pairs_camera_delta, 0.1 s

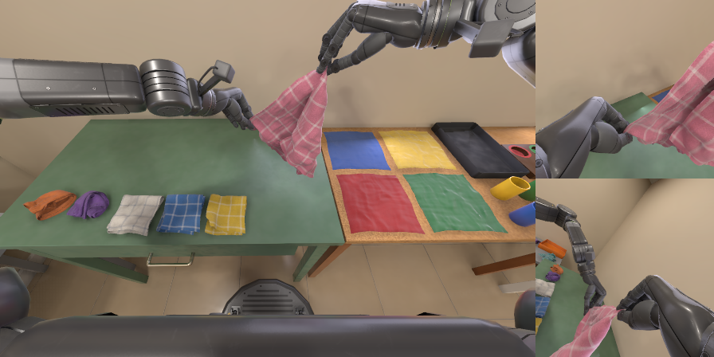R 109 -207 348, -54 30 78, -74 -61 -28, 0, tips 14 43 125, 21 53 126, 4 50 125, -12 47 122, -28 49 109. L -45 -146 497, 50 49 72, -13 86 -49, 0, tips 14 -42 125, 21 -51 126, 6 -48 125, -12 -47 122, -28 -49 110. Base. Head 0 52. Camera 1417, 0 -60 -80

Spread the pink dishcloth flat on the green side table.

R: position x=+20 y=+16 z=-4 rotation rx=+0.4 ry=-3.3 rz=-1.9 thumb thumb_x=+5 thumb_y=+31 thumb_z=-15 index index_x=-2 index_y=-20 index_z=-8 middle middle_x=+1 middle_y=-8 middle_z=-4 ring ring_x=+0 ring_y=+0 ring_z=+0 little little_x=+0 little_y=+1 little_z=+0 | L: position x=-3 y=+5 z=-28 rotation rx=+0.9 ry=-0.6 rz=+1.7 thumb thumb_x=+5 thumb_y=-31 thumb_z=-15 index index_x=-2 index_y=+19 index_z=-9 middle middle_x=-1 middle_y=+8 middle_z=-4 ring ring_x=+0 ring_y=-1 ring_z=+0 little little_x=+0 little_y=-1 little_z=+0 | base forward=+0 left=+0 turn_left=+0.0
